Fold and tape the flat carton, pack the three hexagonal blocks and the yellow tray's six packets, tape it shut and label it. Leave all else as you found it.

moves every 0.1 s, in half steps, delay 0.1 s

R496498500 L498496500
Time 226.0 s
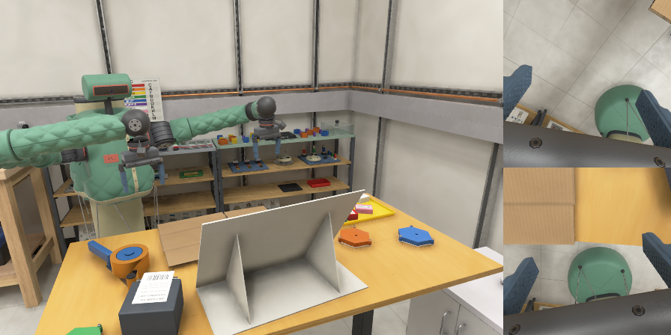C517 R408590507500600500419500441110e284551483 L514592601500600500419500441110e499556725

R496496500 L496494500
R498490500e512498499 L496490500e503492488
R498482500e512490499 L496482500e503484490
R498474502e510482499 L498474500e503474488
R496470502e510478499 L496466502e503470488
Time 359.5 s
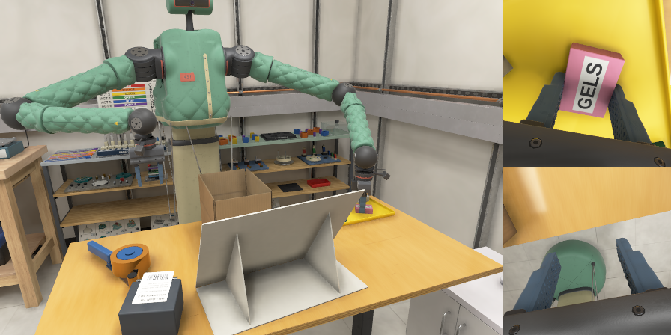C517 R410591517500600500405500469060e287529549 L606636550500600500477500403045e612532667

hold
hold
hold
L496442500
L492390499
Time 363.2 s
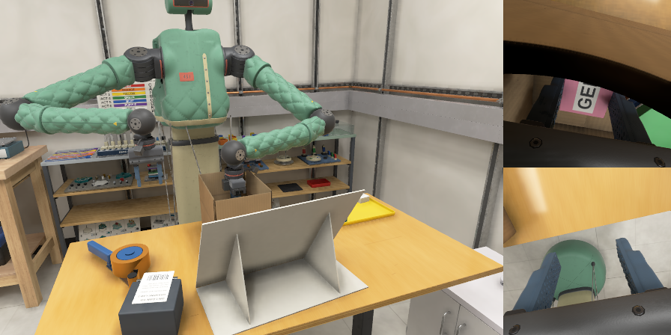C517 R409591516500600500405500469060e288529549 L482622525500600500532500405045e575556611

hold
hold
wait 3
L504498504
hold
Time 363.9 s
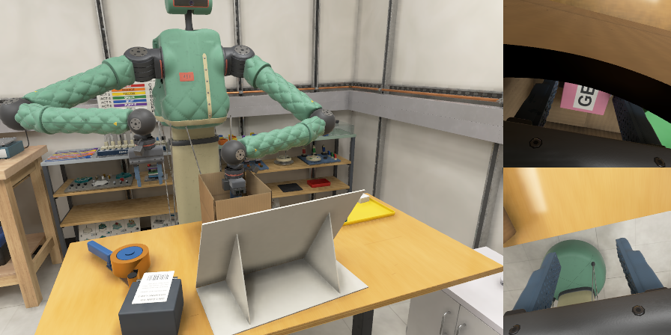C517 R409591516500600500405500469060e288529549 L483622525500600500532500405058e575556611

hold
hold
L502442502
L502388502e511458477
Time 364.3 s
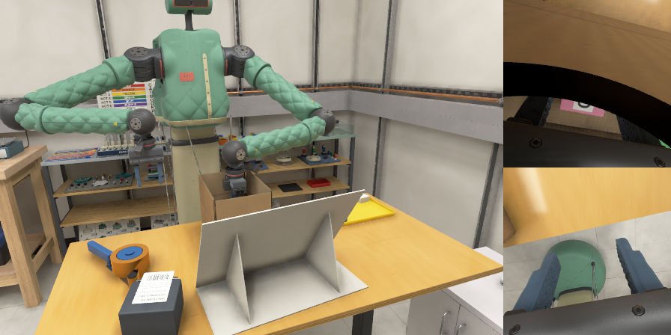C517 R409591516500600500405500469060e288529549 L483621525500600500532500405058e575556611

L500356500e514442471
L500358504500506500500e512442471
L504364506502532500500e514436471
L514376507502560500503e521430477
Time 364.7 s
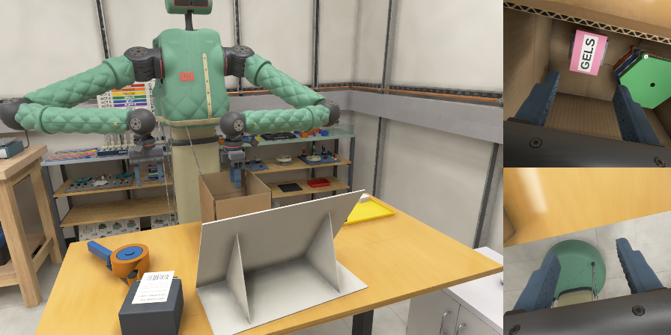C517 R409591516500600500405500469060e288529549 L483593525500600499529499404058e579545607

L539402516500574500500e532434500
L566434528500578500500e548446531
L595472544502578500500e564454562
L617496551502580500500
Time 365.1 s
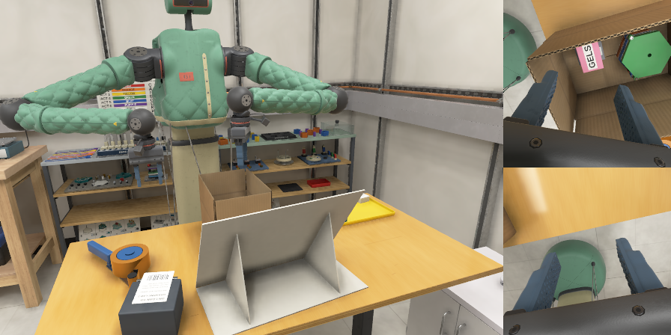C517 R409591516500600500405500469060e288529549 L495576530500600500470500404061e591529612

L628516556502580500500
L624528552500578500500
L617538551500578500503
L615546549500580500500e546478593
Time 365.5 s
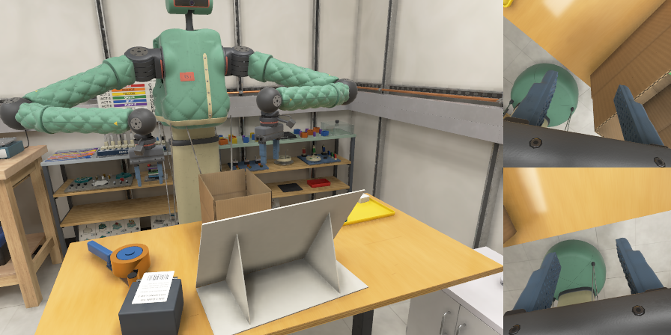C517 R409591517500600500405500469060e287529549 L517580539500600500429500430061e602525629

L615556549500580500500e538482590
L615560549500580498500e532484586
L609562547500578498500e525486577
L613562549500580500500
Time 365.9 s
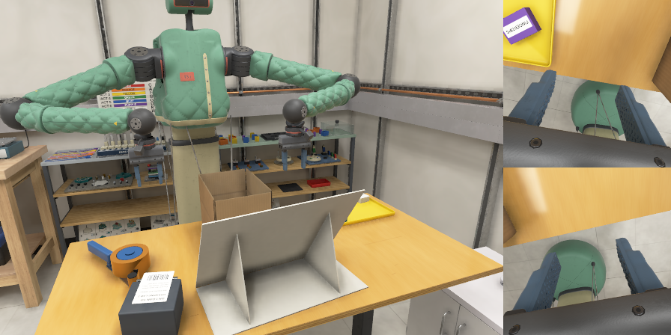C517 R409591516500600500405500469060e287529549 L541592548500600500402500479064e611521649

L611562549500580500500
L611560547500578500503
L609560547500578498500
L601556544500574498500
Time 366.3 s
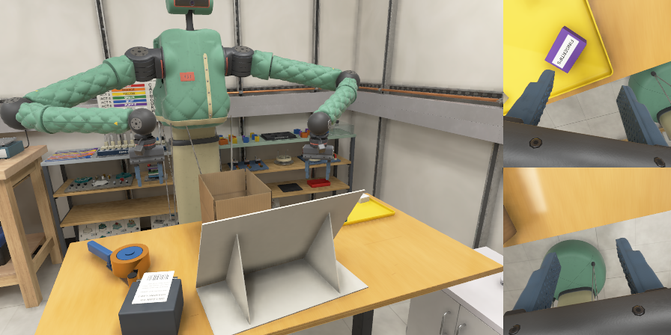C517 R410591517500600500405500469060e287529549 L567607559500600500409500541067e617517670

L566536530500548498500
L525512510500520500500e500498496
hold
hold
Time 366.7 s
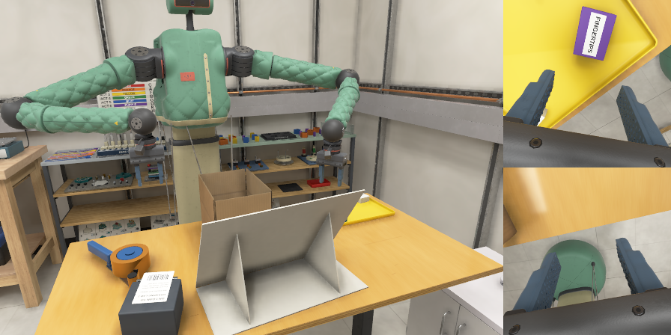C517 R410591517500600500405500469060e288529549 L576612562500600500420500560067e617515674

hold
hold
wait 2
L498496502
L496496500
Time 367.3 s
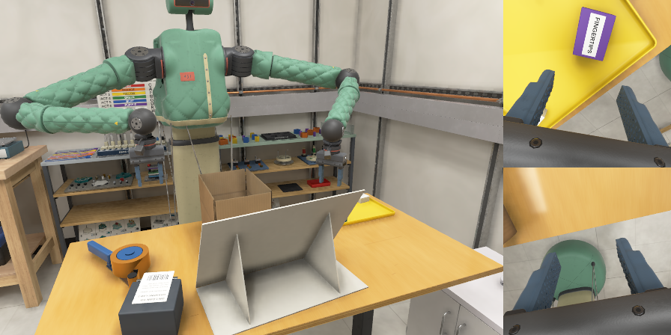C517 R410591517500600500405500469060e288529549 L576612562500600500420500560067e617515675

hold
L496496500
hold
hold
L485534485
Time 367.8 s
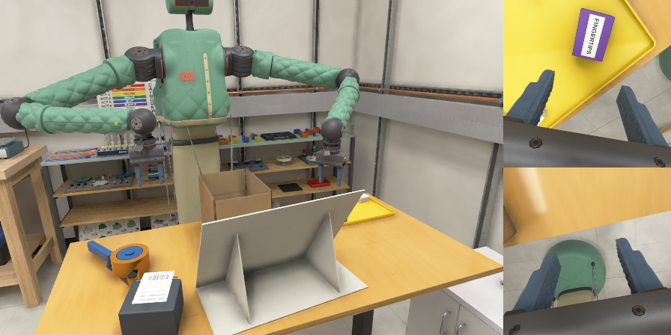C517 R410591517500600500405500469060e288529549 L576612562500600500420500560067e617515674

L476570469
L474586470
L485578479
L492562493
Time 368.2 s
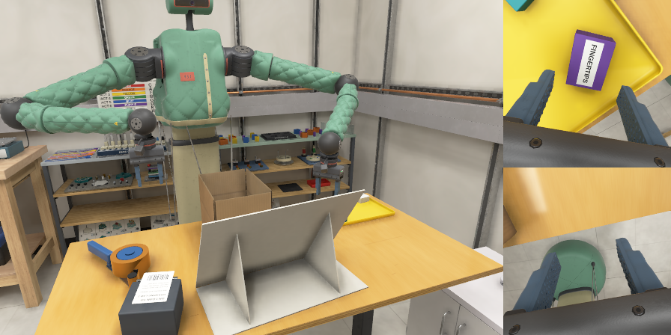C517 R410591516500600500405500469060e288529549 L572628556500600500420499560067e614524666

L496546500e488524471
L498520504
L498506502
hold
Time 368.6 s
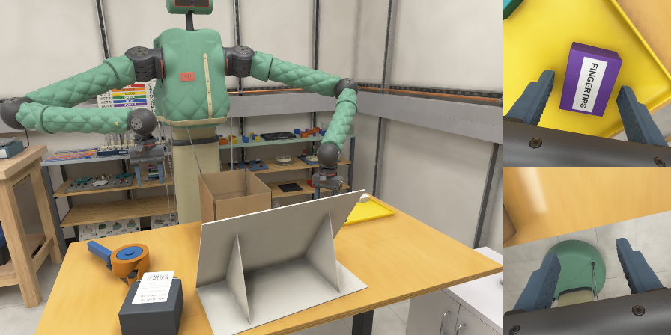C517 R410591517500600500405500469060e287529549 L572634556500600500420500560067e613526664

L498498500500500500460
L498498500500500500460
L498498500500500500460
L498496502500500500460
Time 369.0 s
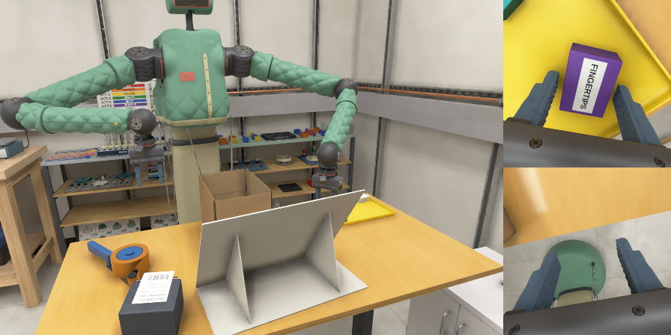C517 R410591516500600500405500469060e288529549 L572634556500600500420500560048e613526664

L498496502500500498490
L498496502500500498490
L498496500500500500490
L500496500500500500490
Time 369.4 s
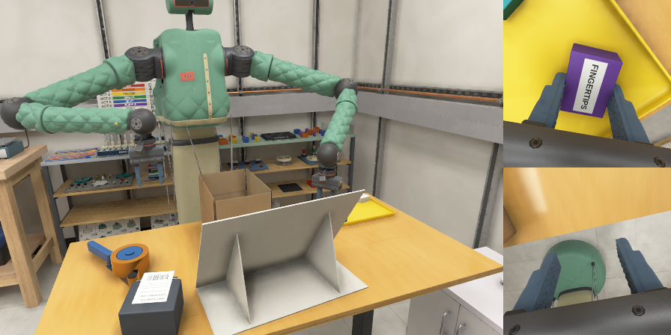C517 R410591517500600500405500469060e288529549 L571634556500600500420500560043e613526664

hold
L498496502
hold
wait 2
L496444500
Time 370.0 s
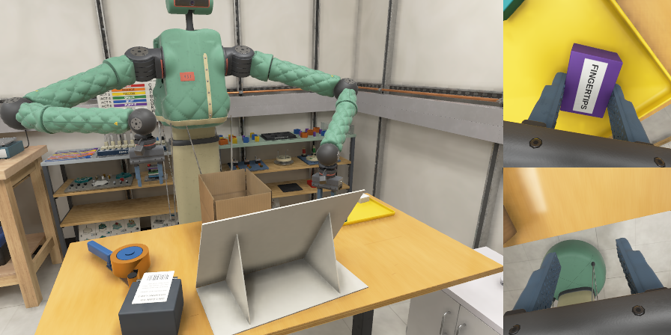C517 R410591517500600500405500469060e288529549 L572634556500600500420500560043e613526664

L492392499
L473374492498506500500
L449392487500514500500e502472474
L420404473500518500500e495484446
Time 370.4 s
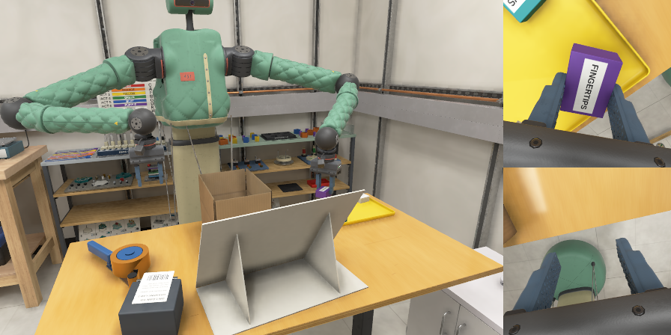C517 R410591517500600500405500469060e287529549 L568615555500600499422501562043e615521666

L406418466502516500500e487496429
L395424463502516500500e483502421
L395424463500516500500e479500415
L394424465500516500500e476498413
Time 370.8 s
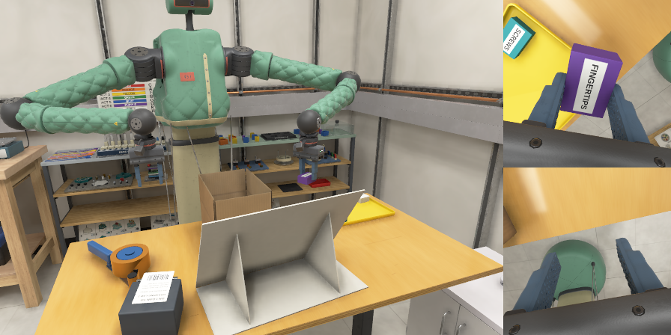C517 R410591516500600500405500469060e288529549 L549599548501600500430500571043e614518656

L394426467500516500500e472500410
L388428465500518502500e468498404
L389434461500518502500e461498398
L387446459500516500500e453502393
